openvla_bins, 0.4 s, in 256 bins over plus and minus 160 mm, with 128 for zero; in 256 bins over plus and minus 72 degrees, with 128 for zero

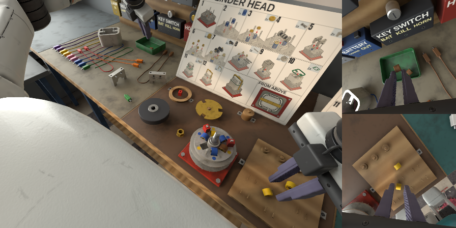R 225 150 319, 0 63 77, 4 77 -63, 24. L -109 -363 706, 7 17 98, 67 72 -18, 14. Base. Camera 1252, 0 -64 -77

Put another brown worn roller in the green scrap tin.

128 128 128 128 128 128 48 122 122 151 129 127 124 23 128 128 128
